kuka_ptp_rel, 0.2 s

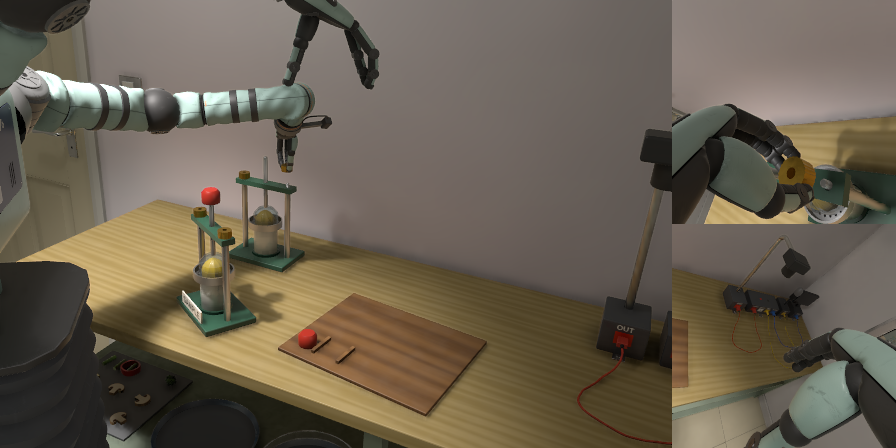R joints 128 55 -93 86 -108 91 -150, 508 -108 588, 0 0 -100, 100 0 0, 81, tips 13 -10 103, 18 89 104, 3 90 105. L joints 56 55 -35 53 75 -127 141, 533 551 264, 1 0 -100, 18 -98 0, 20, tips 13 -22 104, 20 -55 105, 5 -55 105. Torso joints 421. Base. Camera 368 -883 723, 18 90 -39, 98 -18 4

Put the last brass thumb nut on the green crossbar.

R: PTP_REL {A1 0.02, A2 -0.05, A3 0.00, A4 -0.02, A5 -0.01, A6 0.02, A7 0.02}
L: PTP_REL {A1 -0.20, A2 -0.30, A3 -0.28, A4 -0.61, A5 -0.74, A6 1.21, A7 -0.58}
L: GRIP(5.7)
